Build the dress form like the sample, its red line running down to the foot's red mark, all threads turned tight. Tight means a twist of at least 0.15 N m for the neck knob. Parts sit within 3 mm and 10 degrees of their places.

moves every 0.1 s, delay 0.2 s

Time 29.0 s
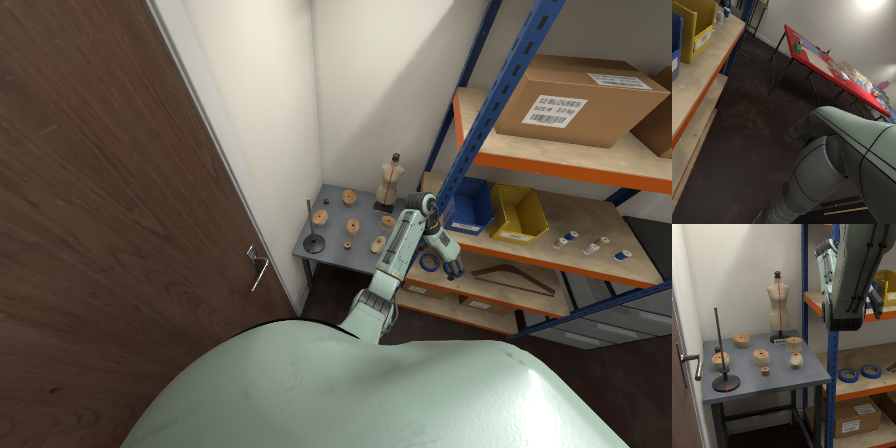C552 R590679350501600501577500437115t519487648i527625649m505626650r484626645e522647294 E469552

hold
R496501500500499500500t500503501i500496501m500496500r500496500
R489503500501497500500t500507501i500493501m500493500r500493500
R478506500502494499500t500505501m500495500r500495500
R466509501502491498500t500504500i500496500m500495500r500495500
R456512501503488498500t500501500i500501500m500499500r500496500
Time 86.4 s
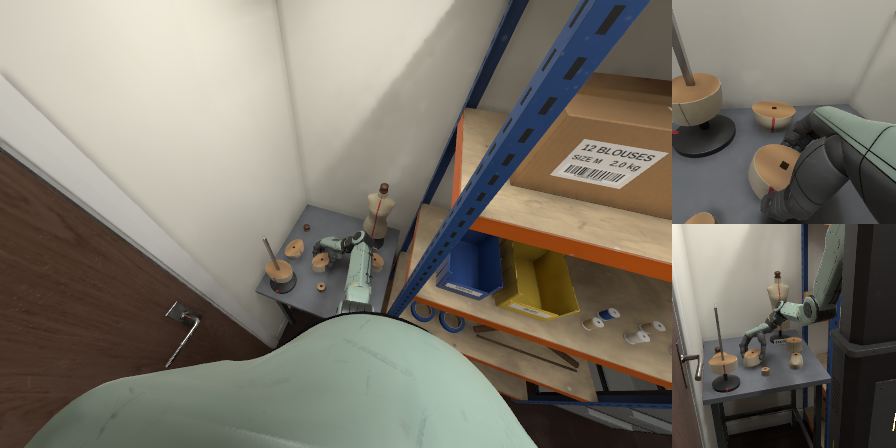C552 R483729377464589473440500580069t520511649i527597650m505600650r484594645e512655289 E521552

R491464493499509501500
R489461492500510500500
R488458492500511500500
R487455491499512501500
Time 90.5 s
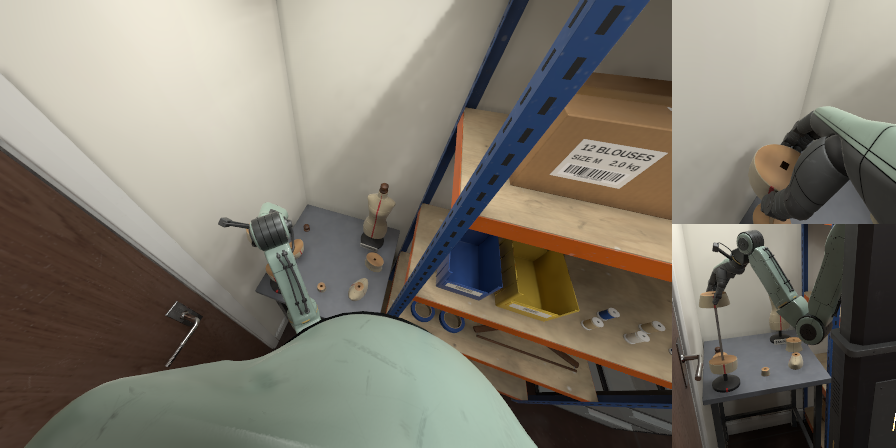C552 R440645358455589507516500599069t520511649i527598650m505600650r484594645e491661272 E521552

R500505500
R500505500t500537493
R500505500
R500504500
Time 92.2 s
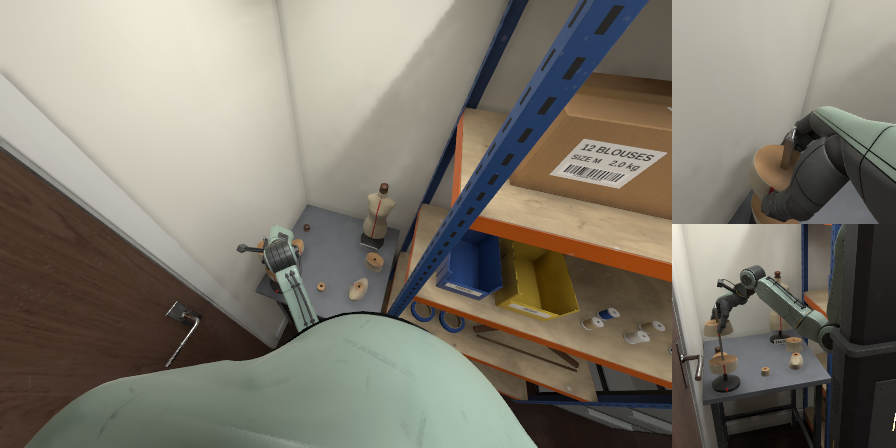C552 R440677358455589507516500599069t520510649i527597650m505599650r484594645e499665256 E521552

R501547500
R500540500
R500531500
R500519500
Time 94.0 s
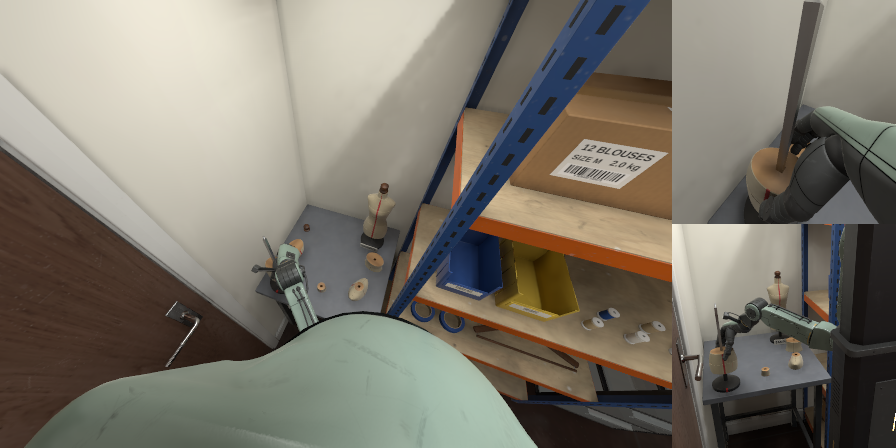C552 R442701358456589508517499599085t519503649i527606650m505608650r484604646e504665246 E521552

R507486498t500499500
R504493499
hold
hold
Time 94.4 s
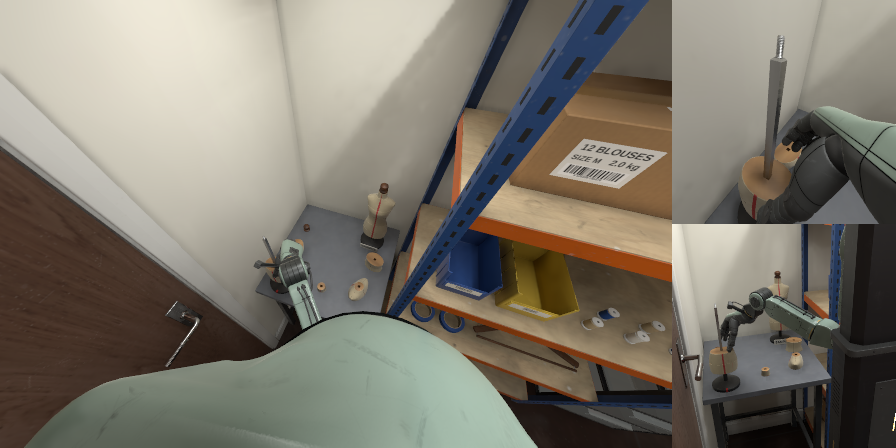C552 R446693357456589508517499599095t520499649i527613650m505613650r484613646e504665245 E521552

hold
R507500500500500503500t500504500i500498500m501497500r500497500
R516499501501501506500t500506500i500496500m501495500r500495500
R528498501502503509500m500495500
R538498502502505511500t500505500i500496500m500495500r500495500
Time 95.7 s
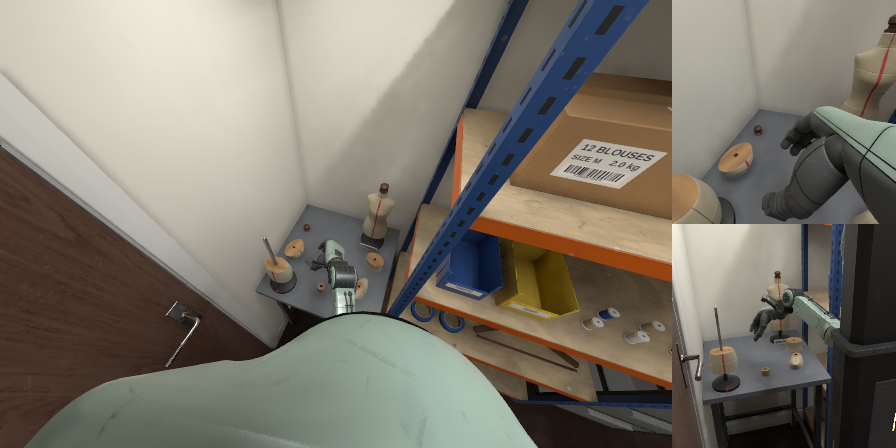C552 R485696362449584520538501592072t520513649i527604650m505604650r484606645e504665236 E521552

R549511510496511492500
R549512510495511493500
R550511511496511493500
R550511510495511493500
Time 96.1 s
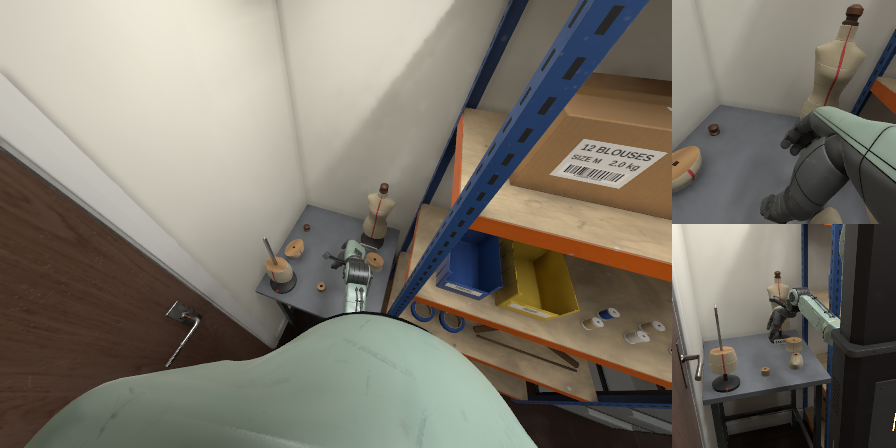C552 R507702366461589523552501585078t520508649i527605650m505605650r484606645e504665241 E521552

R549511510495512493500
R548511511495511493500
R544510510495510493500
R539509509496509494500
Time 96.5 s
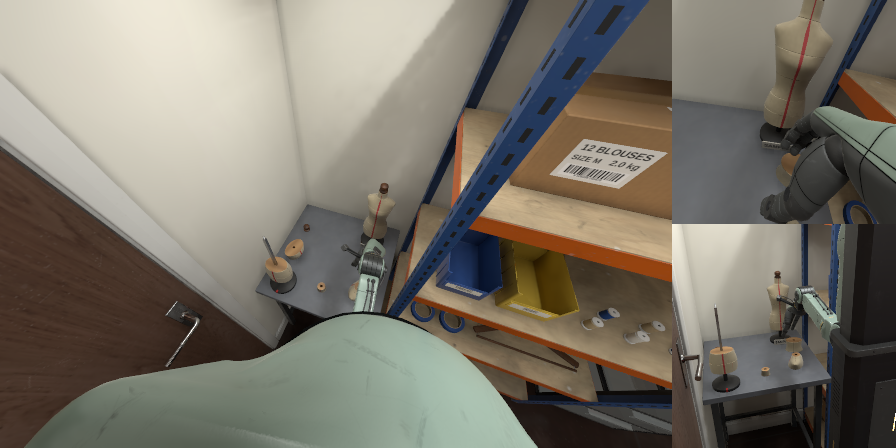C552 R529707370473594522566501575078t520508649i527605650m505605650r484606645e506665249 E521552

R528506507497507495500
R517503504498504497500
R508502502499502498500
hold
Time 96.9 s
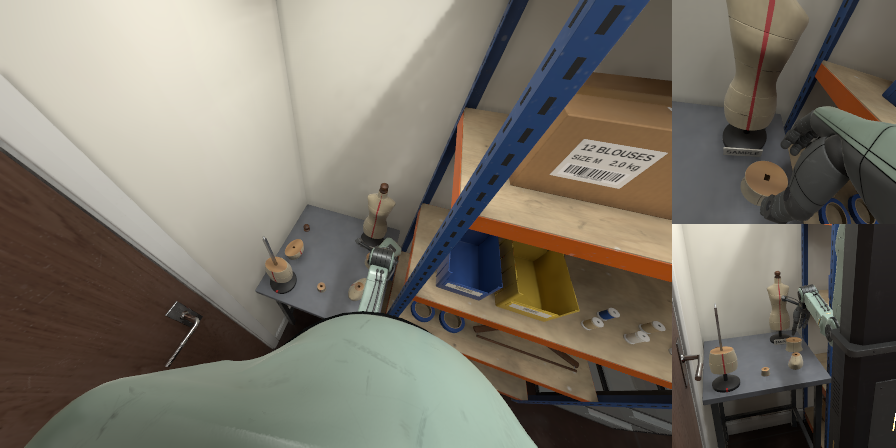C552 R546711373482597519575501566078t520508649i527605650m505605650r484606645e509664258 E521552

hold
hold
R498506501
R497513503
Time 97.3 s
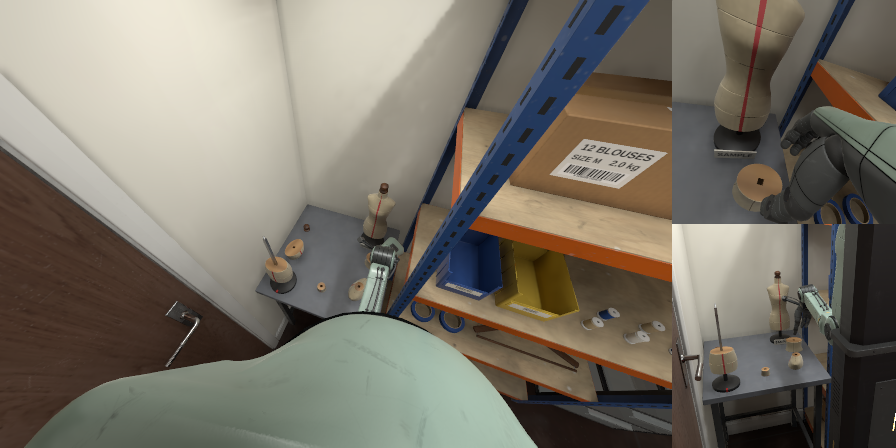C552 R549711374484597519576500565078t520508649i527605650m505605650r484606645e509664259 E521552

R496523505
R495530506
R495533506
R495531506
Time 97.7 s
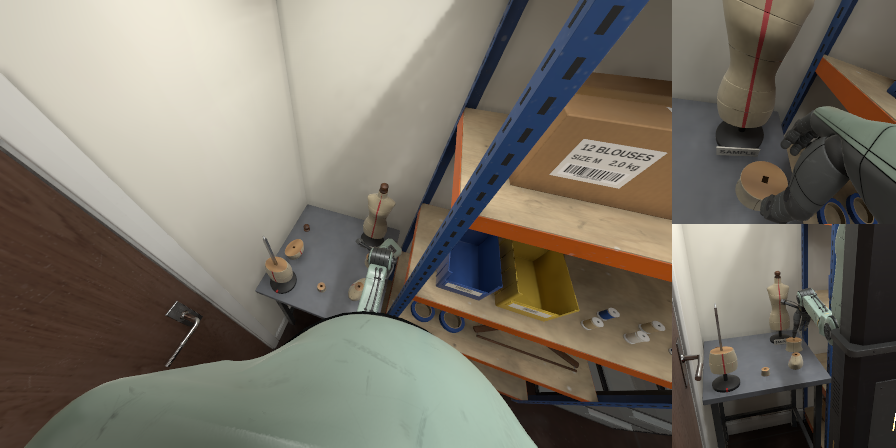C552 R548717375484597519576500565078t520508649i527605650m505605650r484606645e509664260 E521552

R496524504
R497516503
R499509502
R499505500
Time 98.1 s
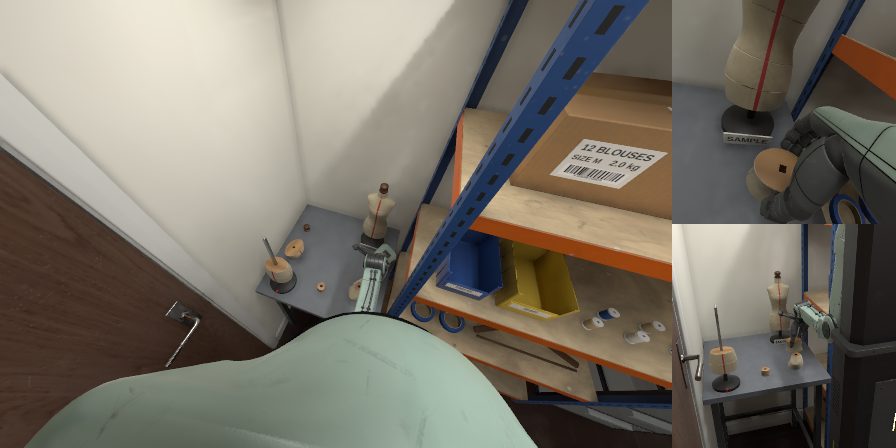C552 R545730378484597518576500565078t520508649i527605650m505605650r484606645e510664263 E521552

R500502500
hold
hold
hold
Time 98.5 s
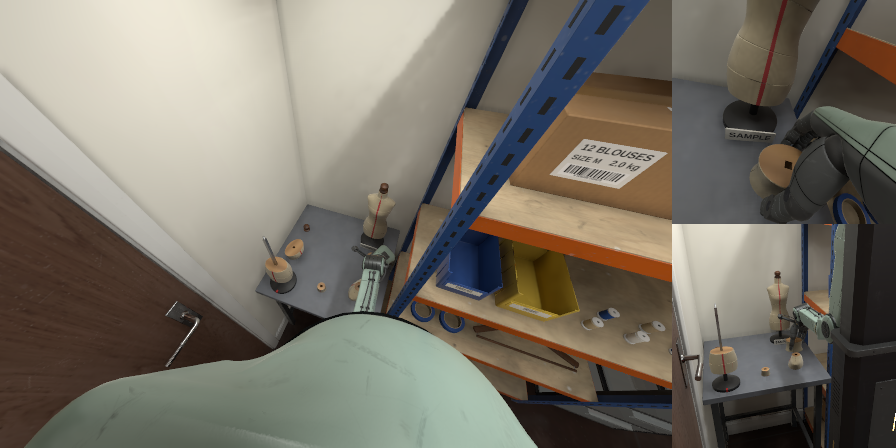C552 R545733378484597519576500565078t520508649i527605650m505605650r484606645e510663263 E521552

Rt500504500i500498500m500496500r500497500
Rt500507500i500494500m500493500r500493500
Rt500510500i500491500m500490500r500490500
Rt500511500i500489500m500490500r500489500
Rt500510500i500489500m500489500r500489500
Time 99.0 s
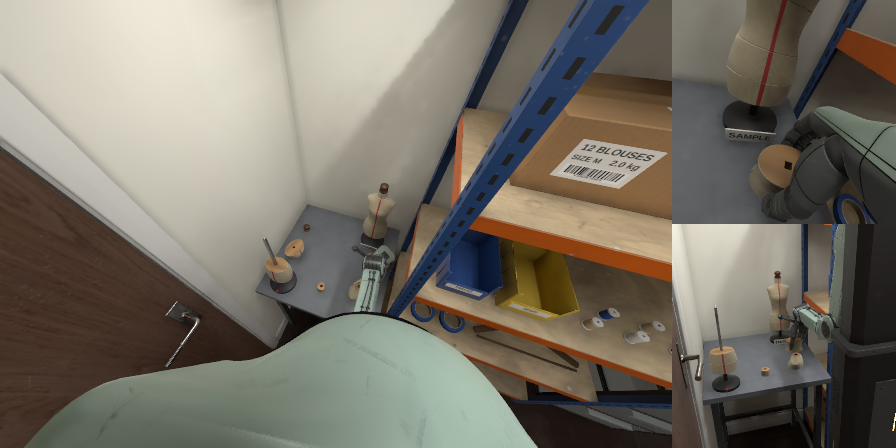C552 R545733378484597519576500565068t520513649i527601650m505600650r484601645e510663263 E521552

Rt500508500i500495500m500495500r500495500
Rt500498500i500499500m500499500r500495500
Rt500508499i500495499m500498499
Rt501518497i500489498m500494498r500497500
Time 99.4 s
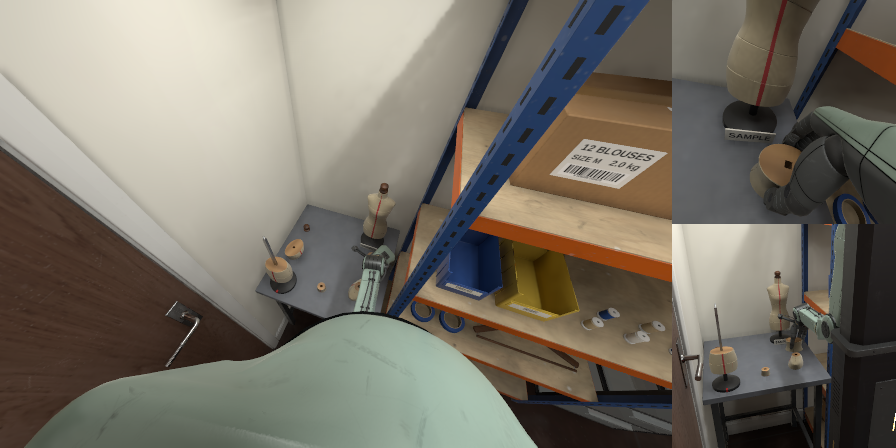C552 R545733378484597519576500565054t520518649i527591650m505592651r484590646e510663263 E521552

Rt501527495i500486497m500492498
Rt501525495
Rt501526495i499484497m500490498r500497500
hold
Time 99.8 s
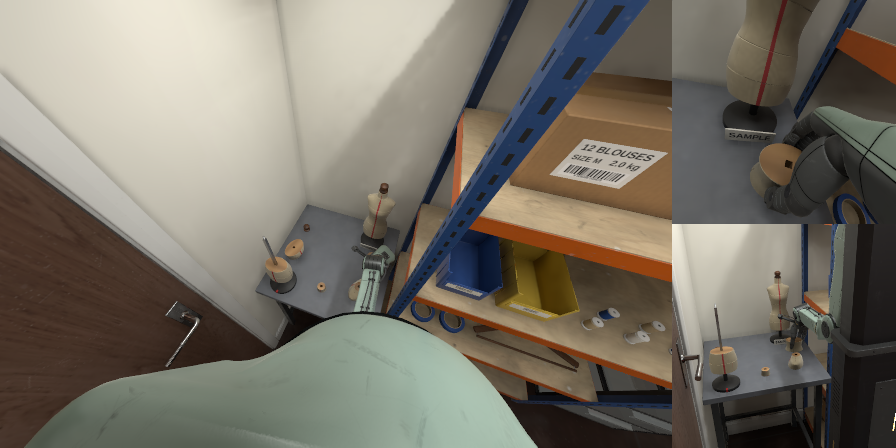C552 R545733378484597519576500565052t520520649i528590650m505592650r484587646e510663263 E521552

Rr500498500
Rr500496499
R499497500
R499492500500499500500
R497487500500496500500
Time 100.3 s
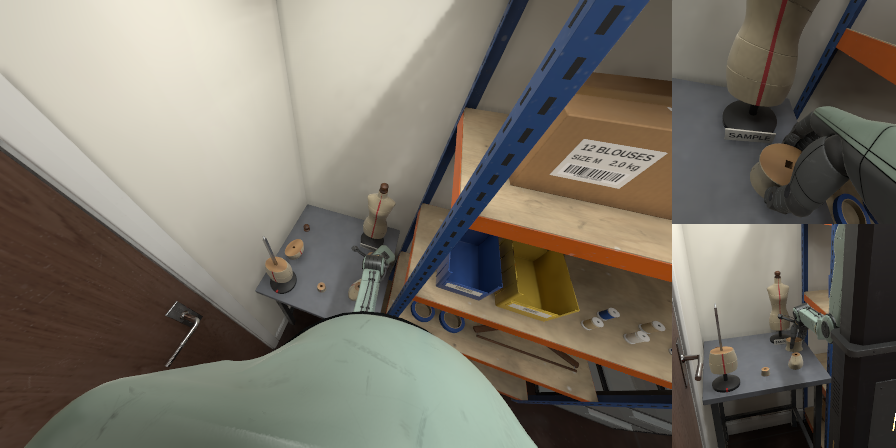C552 R545733378484597519576500565052t520520649i527590650m505592650r484585646e510663263 E521552

R493484499500492500500
R489485500500487500500
R484490500500482500500
R481496500500478500500
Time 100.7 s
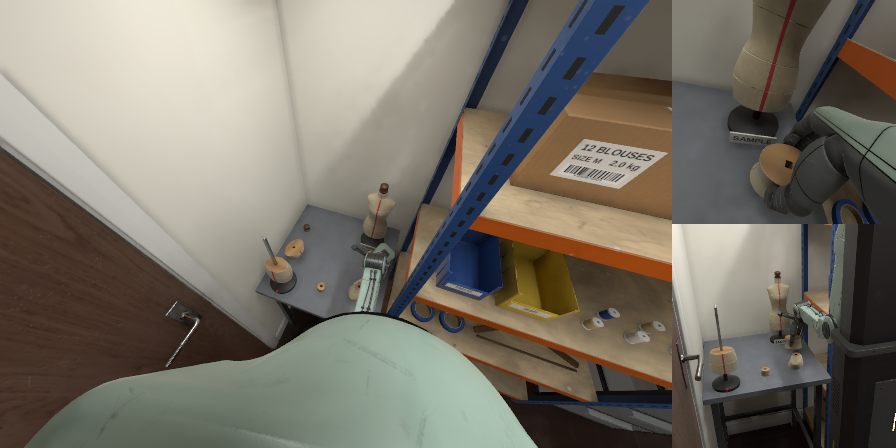C552 R543728378483597518572500569052t520520649i527590650m505591650r484584645e509664262 E521552

R479499500500476500500
R479499500500476501500
R479499500500476501500
R479500500500476501500
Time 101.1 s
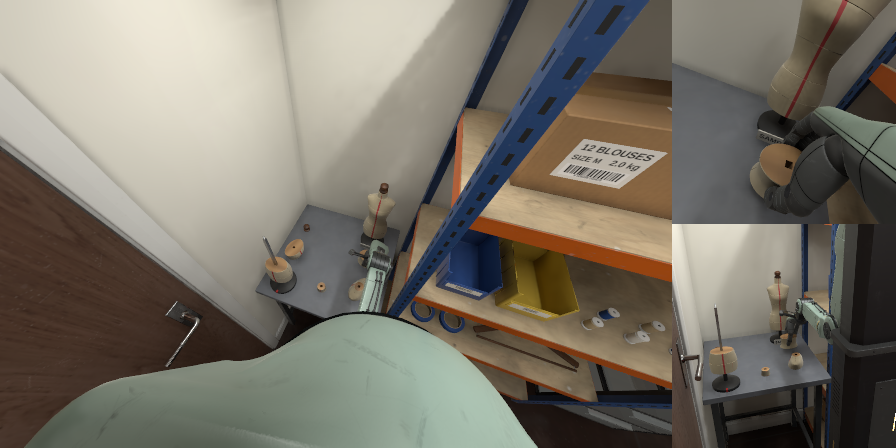C552 R535726378479597511547499588052t520520649i527590650m505591650r484584645e510664261 E521552

R478500500500476501500
R479500499500475500500
R479500497500475500500
R479499497500476501500
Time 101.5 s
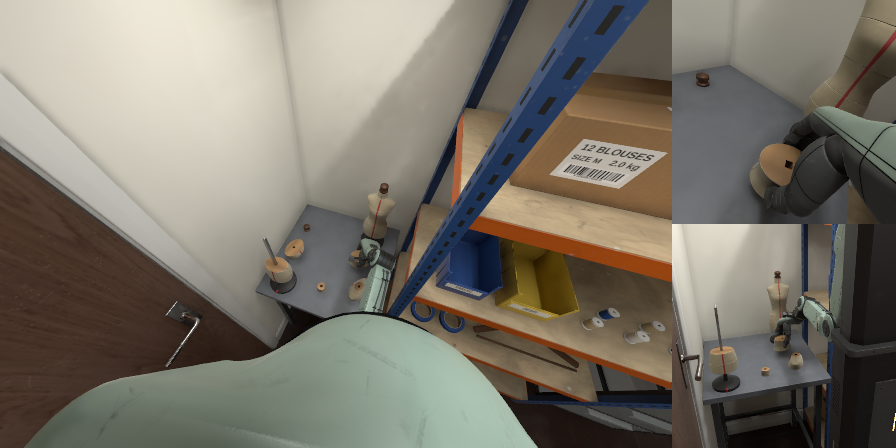C552 R526725377476597503512500599052t520520649i527590650m505591650r484584645e511663264 E521552

R479500497500476501500t500527495
R479500497499475501500
R479501496499475500500
R479500497500476500500
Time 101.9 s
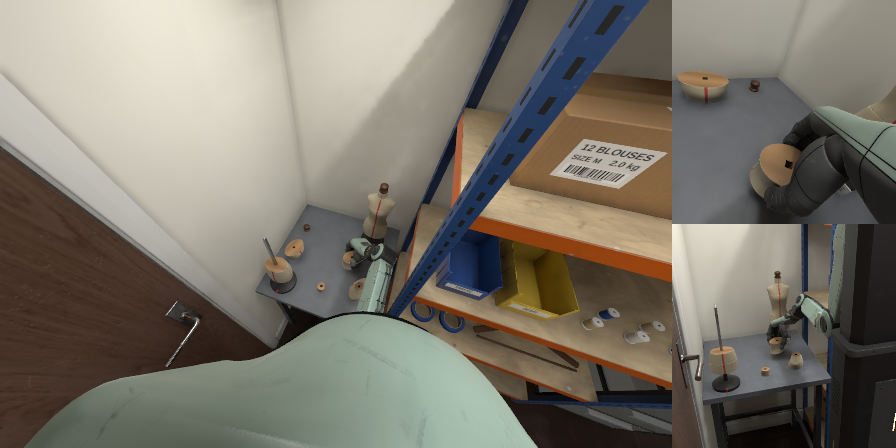C552 R516725376477597495474499597052t520520649i527590650m505591650r484584645e513662270 E521552

R479500497500476501500
R479500496499476501500
R479500496499476500500
R479500497500476500500
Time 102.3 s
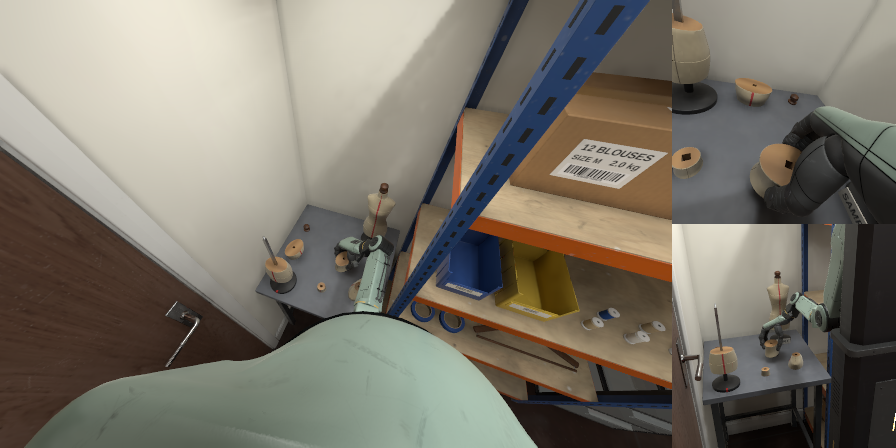C552 R507726374481597487441499580052t520520649i527590650m505591650r484584645e515659279 E521552

R479501497500476500500
R481504496499479500500
R484508497499482500500
R489512498500487501500
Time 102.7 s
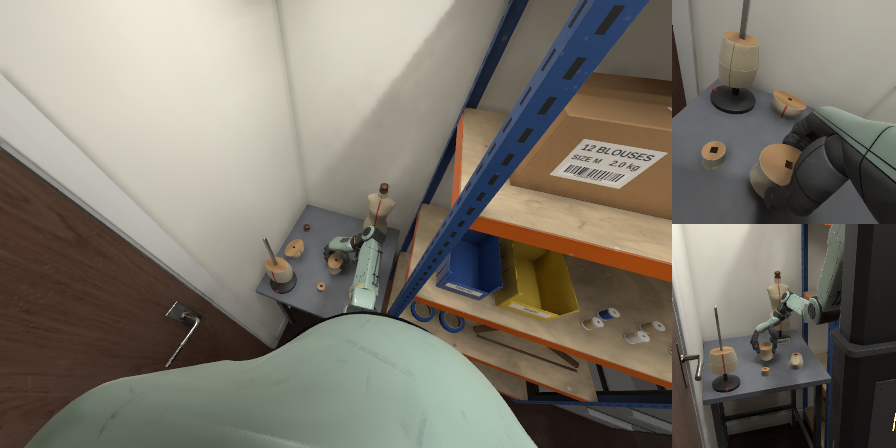C552 R498726372488597480415500553052t520520649i527590650m505591650r484584645e515655289 E521552

R494514499500493501500t499527495m501490498
R498512499500497500500
R499508500
R500504500
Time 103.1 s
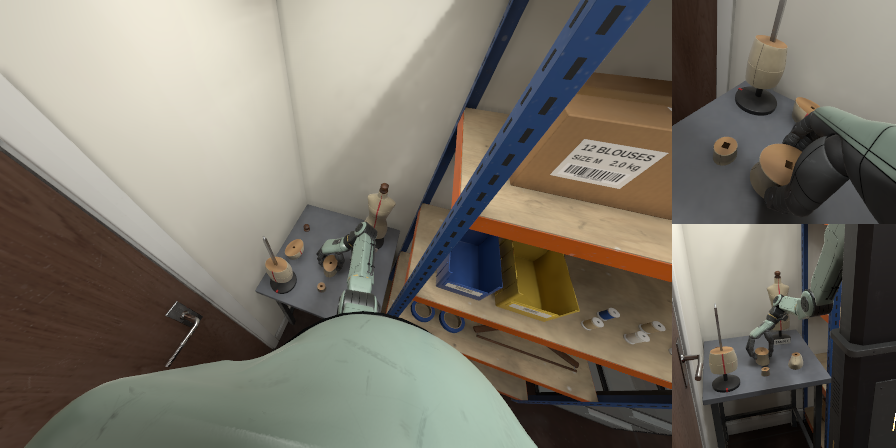C552 R493731371491597478406500535052t520520649i527590650m505591650r484584645e514650297 E521552

hold
hold
R500500500t500514498i500493499m500495499r500499500
Rt501500500i500499500m500499500r500499500
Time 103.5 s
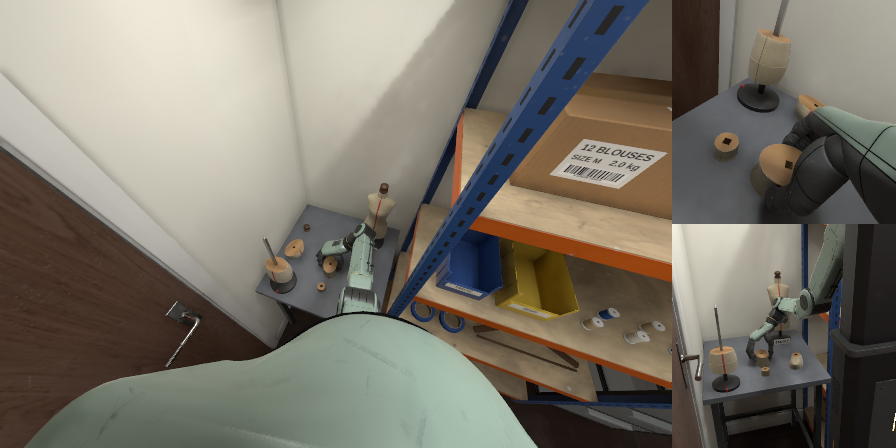C552 R493733371492597478406500534052t519520649i527589650m505591650r484584645e514650299 E521552

Rt500499500i500501500m500501500r500501500
hold
Rt499500500i500501500m500502500r500502500
R500499500i500501500r500502500
R501494502t500496500i500505500m500505500r500505500
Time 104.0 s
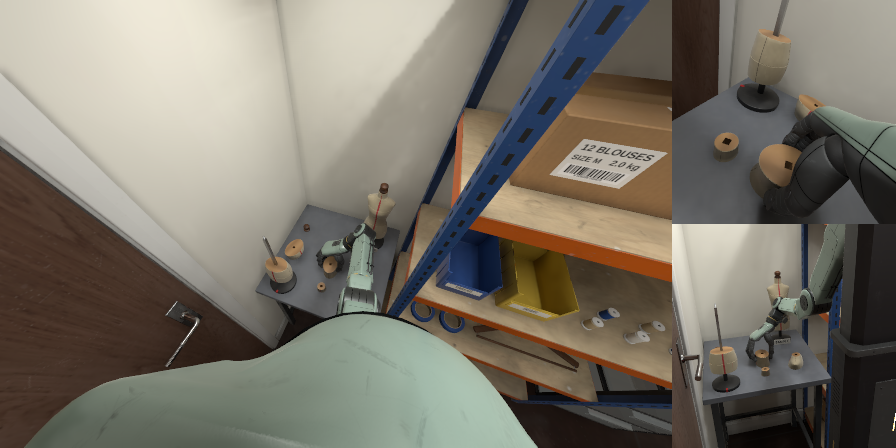C552 R493733371492597478406500534056t520517649i527591650m505593650r484585645e514650298 E521552

R501487503t500493500i500509500m500507500r500512500
R502478505t500492500i500511500m500509500r500515500
R502473506t500494500i500508500m500507500r500514500
R502476506
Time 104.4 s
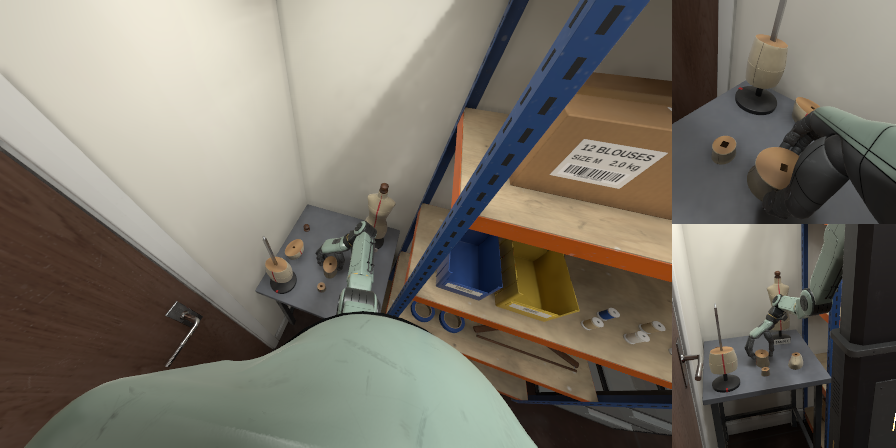C552 R493729372492597478406500534067t519512649i527598650m505599650r484594646e514650298 E521552

R502484504
R501493502
hold
hold
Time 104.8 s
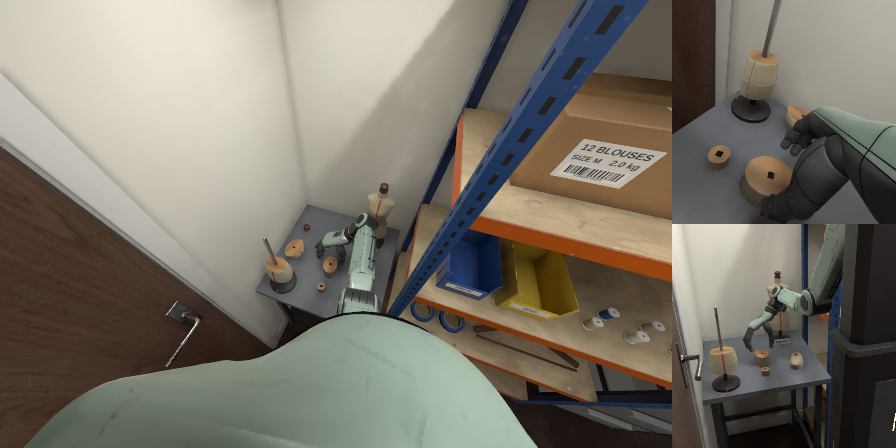C552 R494720374492597478406500534077t519508649i527604650m505604650r483605645e514650298 E521552

R499498500499503500500
R498497499499507501500
R496496498499513501500
R495495498498518502500
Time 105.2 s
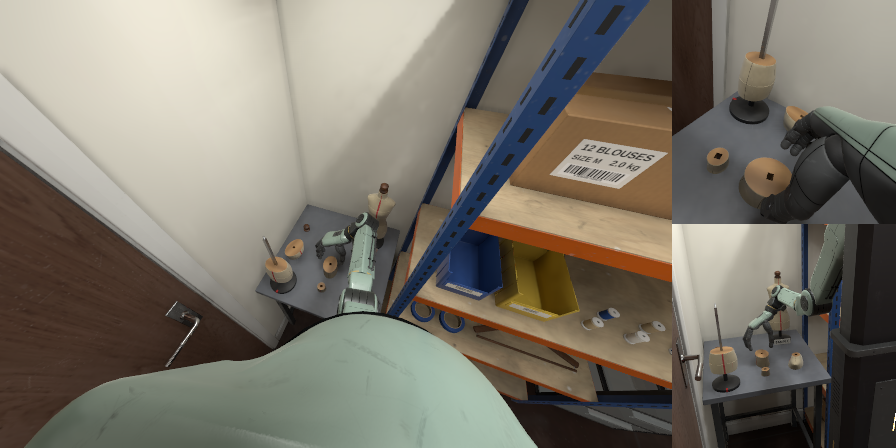C552 R494720374491597477407500537077t519508649i527604650m505604650r483605645e514650298 E521552

R493494498497521502500
R493493497497523503500
R493493496497524503500
R493493496497524503500
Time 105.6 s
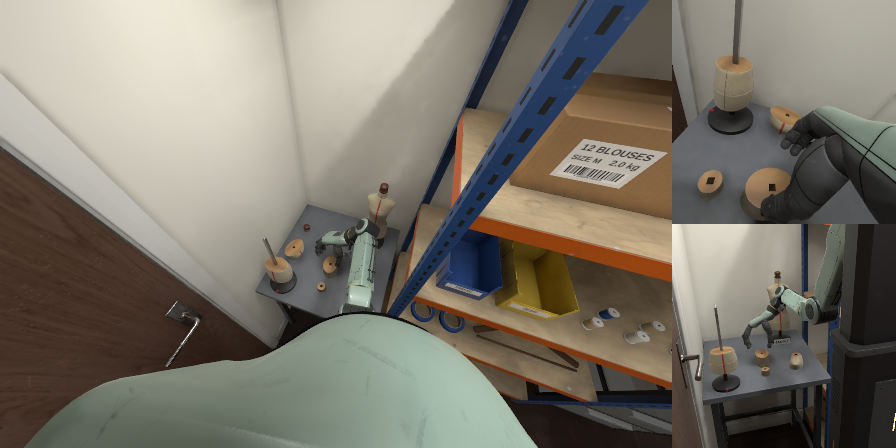C552 R491717373482596478421500562077t519508649i527604650m505604650r483605645e513655289 E521552

R492493497498524503500
R492493497498524504500
R492493496498523504500
R493493496499524504500
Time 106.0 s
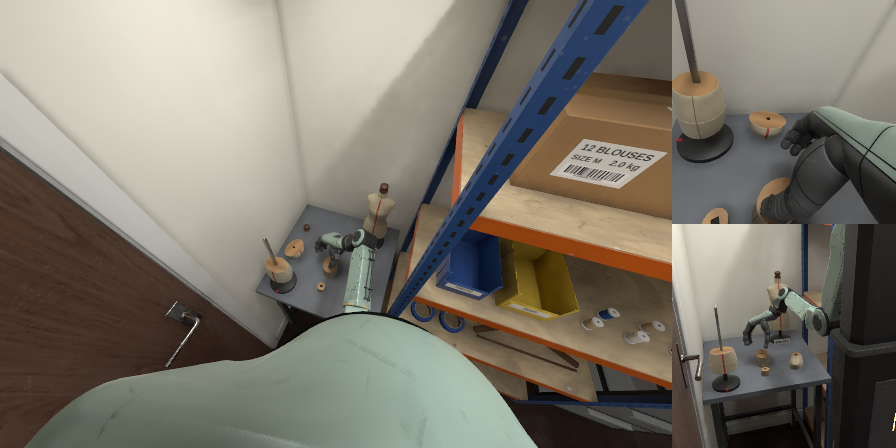C552 R487714372470594483449499586077t519508649i527604650m505604650r483605645e510661275 E521552

R493493496499524504500
R492493495499524504500
R492493495500524504500
R492494496500524504500
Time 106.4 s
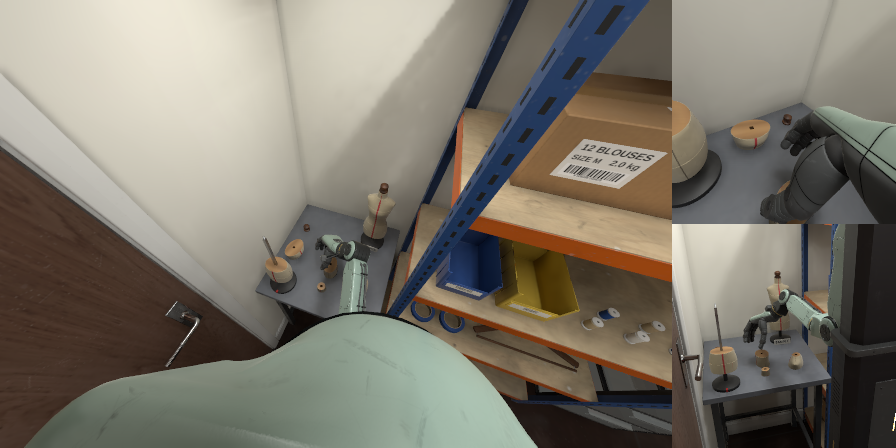C552 R484710371460591494484499599077t519508649i527604650m505604650r483605645e506664261 E521552

R492494496500524504500
R493495495501523504500
R497498494501522504500
R501500493501522504500
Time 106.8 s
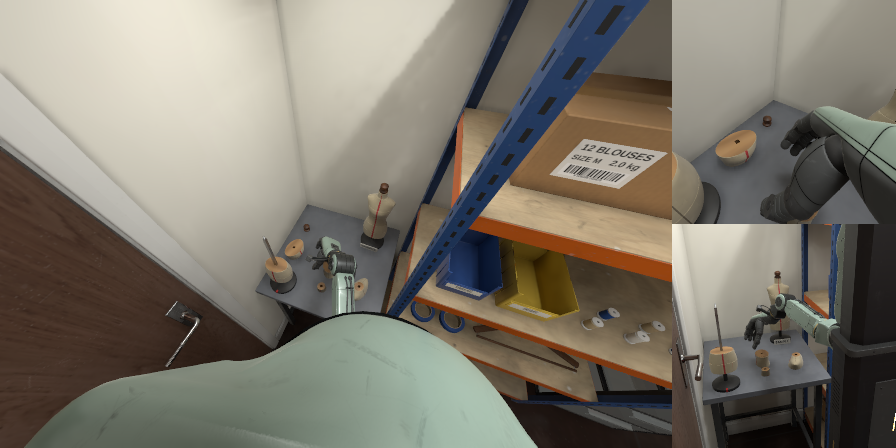C552 R480707370455589510521499598077t519508649i527604650m505604650r483605645e504665249 E521552

R504502492502522504500
R506505491502521504500
R507506492502521503500
R508507492502521503500
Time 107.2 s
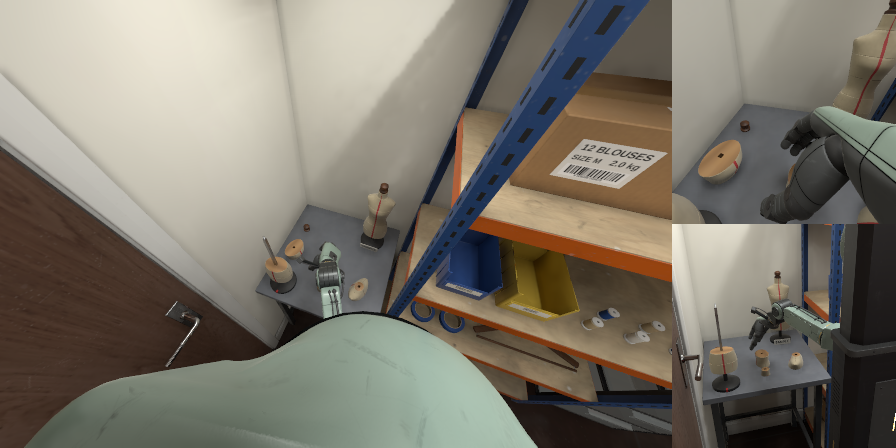C552 R481708367456586527552499585077t519508649i527604650m505604650r483605645e505665239 E521552

R508507491503521503500
R508507491503521503500
R507506492503521503500
R508507491503522502500
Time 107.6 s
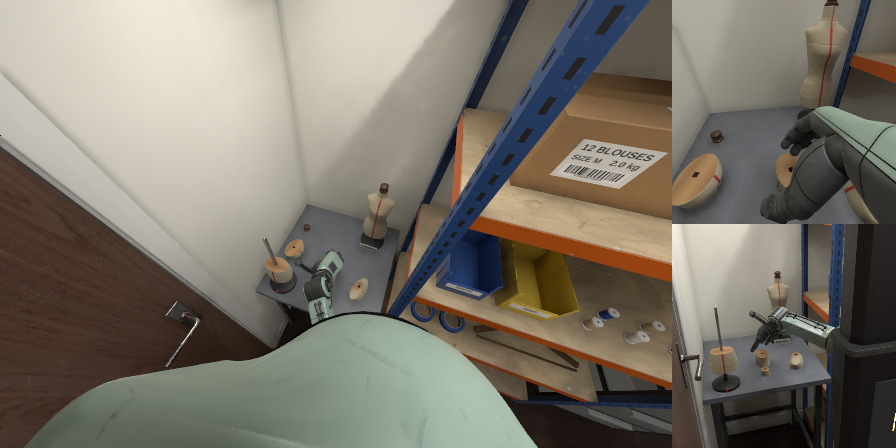C552 R485710364464582544576499565077t519508649i527604650m505604650r483605645e507664234 E521552

R508508491503524502500
R508508492504524502500
R508508492504524501500
R507507492503523501500
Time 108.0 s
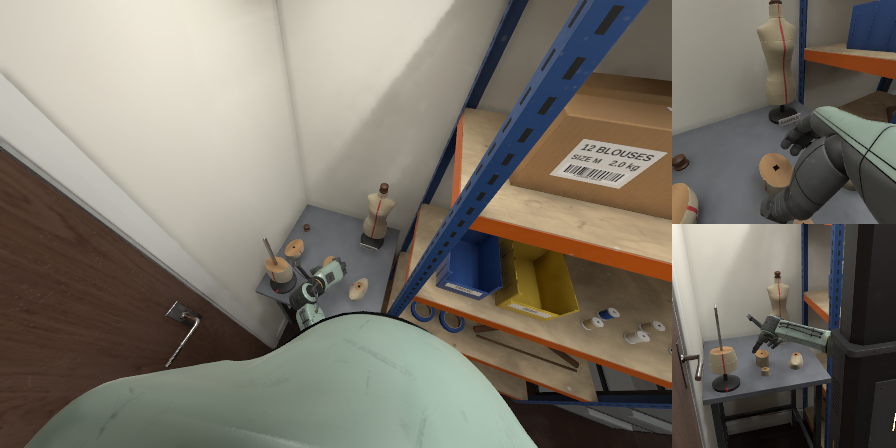C552 R489713360479579558594500535077t519508649i527604650m505604650r483605645e509665235 E521552

R506506493503520501500
R504505495502515501500
R503504496501510500500
R502501498500505500500
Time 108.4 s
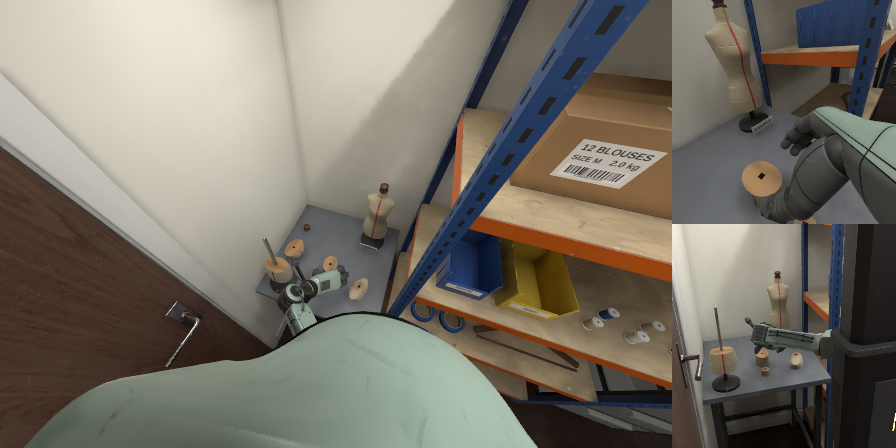C552 R493716357498575567600500504077t519508649i527604650m505604650r483605645e507665241 E521552

R501500500500502500500
R500500500
hold
R500501500
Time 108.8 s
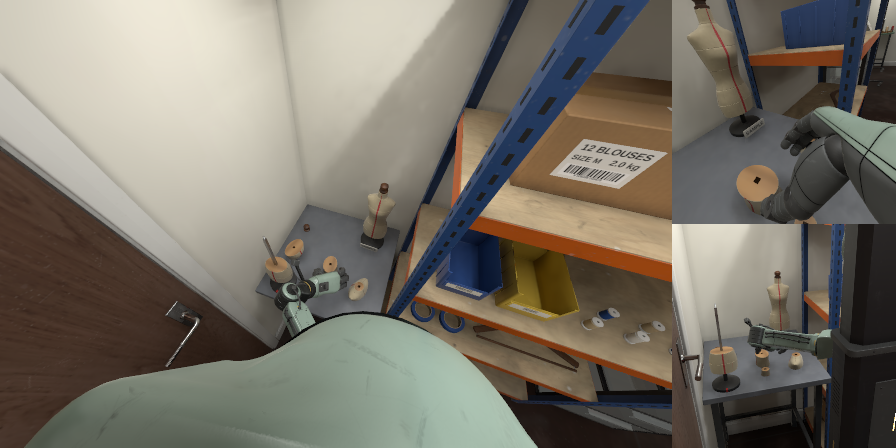C552 R494716357503574567600500496077t519508649i527604650m505604650r483605645e506665243 E521552

R500504504
R500509508
R501516515
R501523521
R501525523
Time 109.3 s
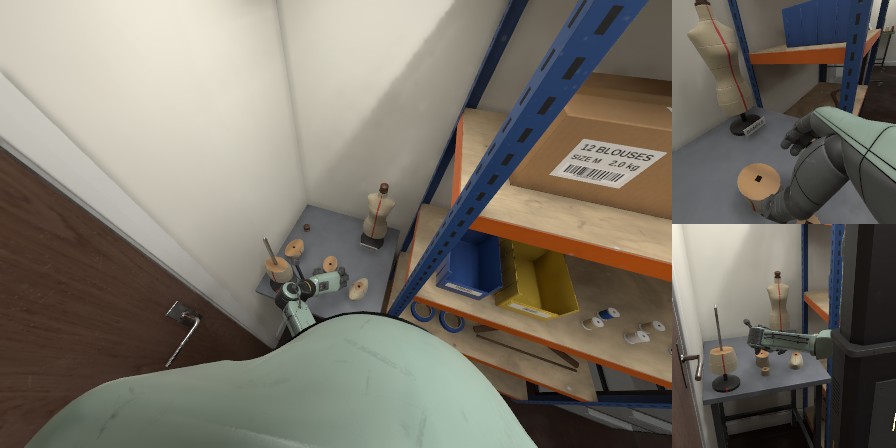C552 R494718358503574567600500496077t519508649i527604650m505604650r483605645e505665245 E521552

R501524521
R500519517
R500513512
R500507507
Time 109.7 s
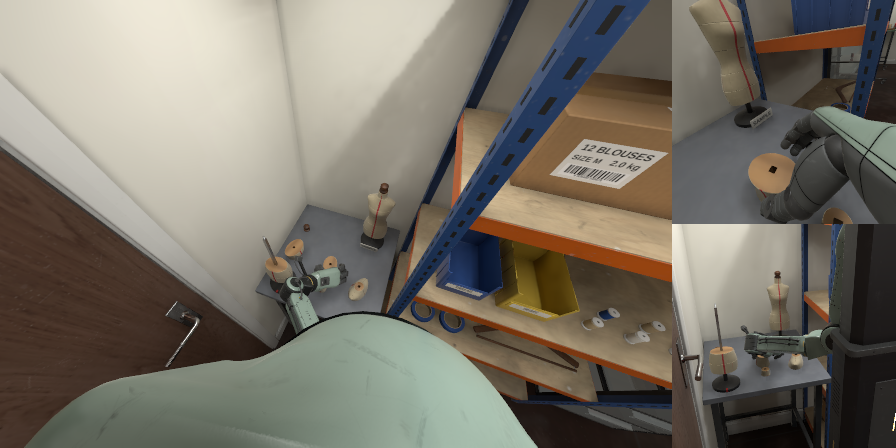C552 R494729368503574567600500496077t519508649i527604650m505604650r483605645e500665254 E521552

R500504503
hold
R501501500
hold
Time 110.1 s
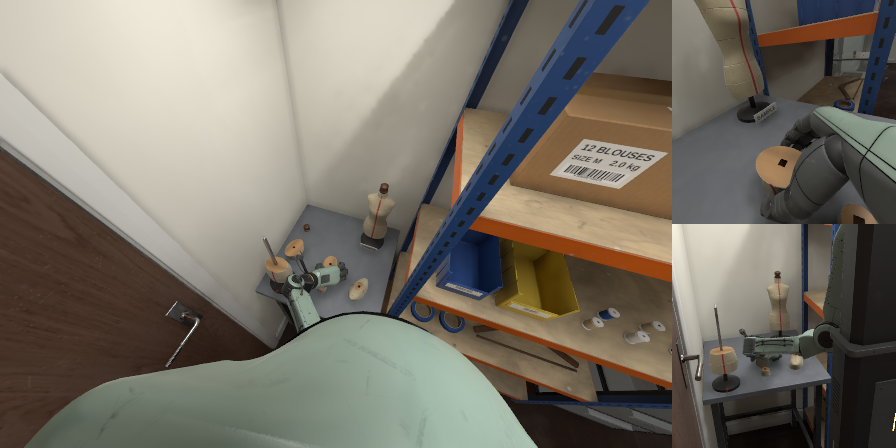C552 R494733372503574567600500497077t519508649i527604650m505604650r483605645e498664259 E521552

R500500500
Rt500501500i500499500m500499500r500499500
Rt500504500i500496500m500495500r500495500
Rt500508500i500492500m500492500r500492500
Rt500510500i500490500m500490500r500490500
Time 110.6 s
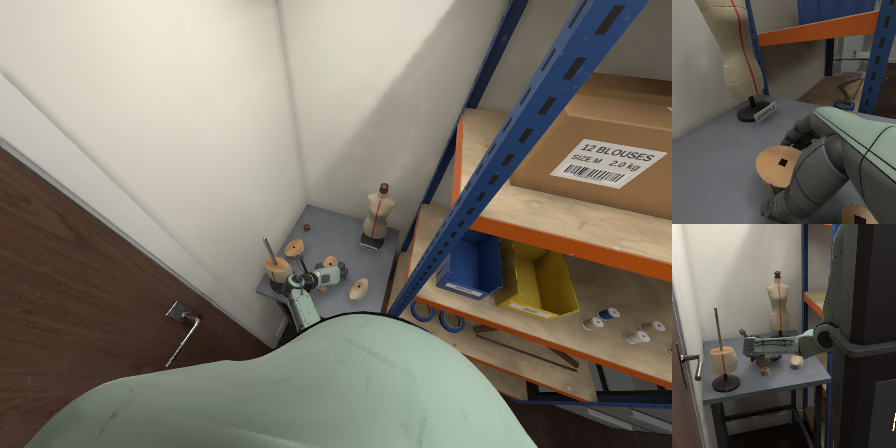C552 R494733372503574567600500496076t519508649i527604650m505604650r483604645e498664259 E521552

Rt500510500i500489500m500489500r500490500
Rt500510500i500495500m500494500r500495500
Rt500497500i500499500m500499500r500495500
Rt501506499i500496499m500498499r500495500
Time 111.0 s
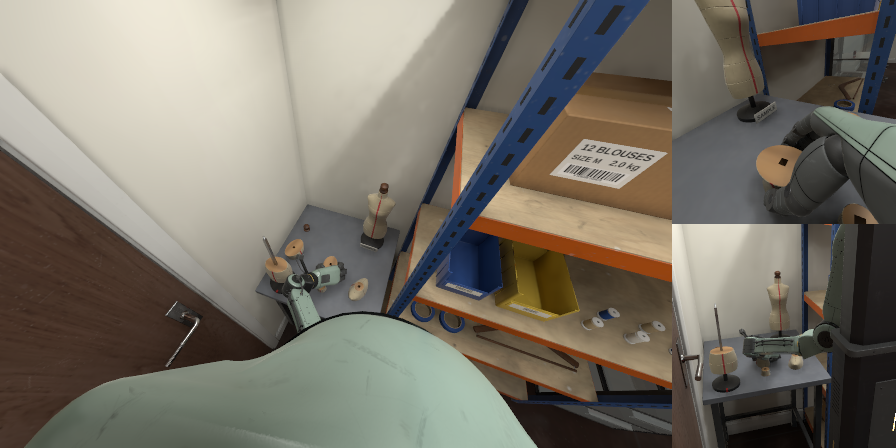C552 R494733372503574567600500496056t519517649i527592650m505593651r484592646e498664259 E521552

Rt501516497i500490498m500494498
Rt502527495i500486498m501492498
Rt501525495r501496499
Rt501526495i500485498m500490498
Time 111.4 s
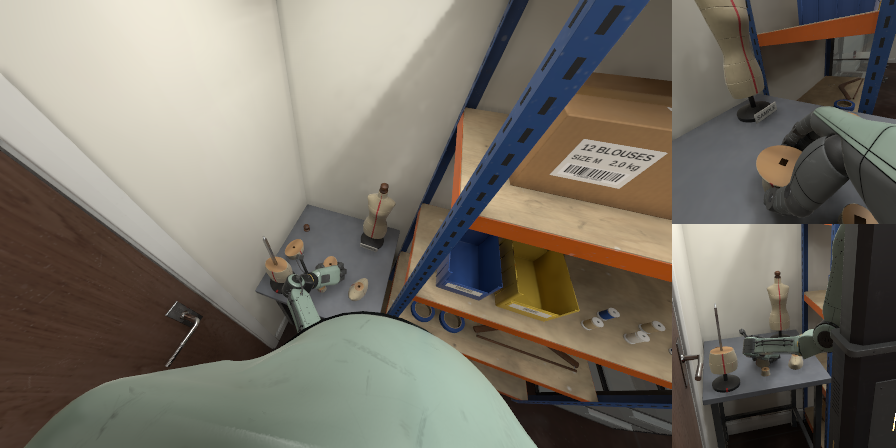C552 R494733372503574567600500496054t520519649i527591650m505592650r483589646e498664259 E521552

Rm500490498
Ri499484497r500496499
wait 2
R500495500
R500489500500499500500
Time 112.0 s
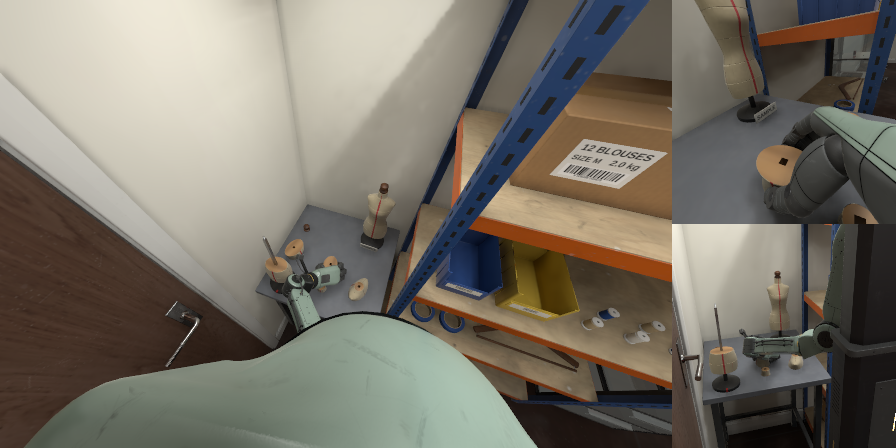C552 R494733372503574567600500496052t520519649i527591650m505591650r484588645e498664259 E521552

R497479499500496500500
R494468498500492501500
R491460496500487500500
R488456495500483500500
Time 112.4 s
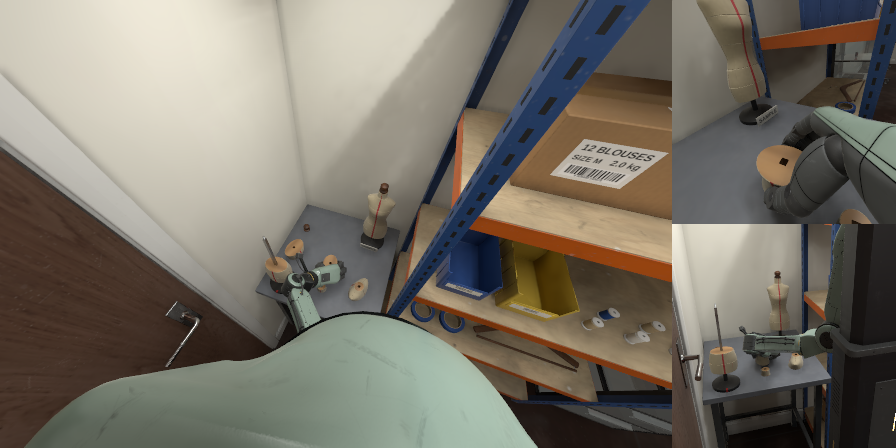C552 R493728371501574567600500499052t520519649i527591650m505591650r484588645e499664256 E521552

R486454495500480500500
R485453495501478500500t499526495
R484453495501478500500
R483453495501478500500
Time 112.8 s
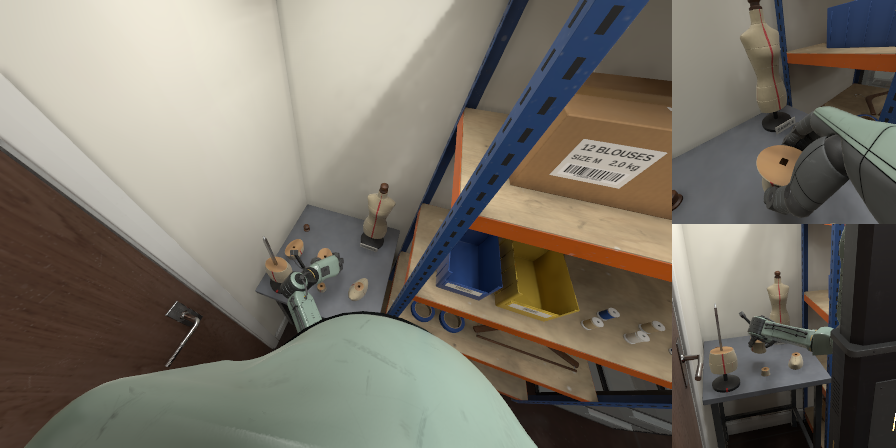C552 R488709370484575565597500523052t520519649i527591650m505591650r484588645e505665245 E521552

R483454496501478500500
R484454496500478500500
R484454496500477500500
R483454496500477500500
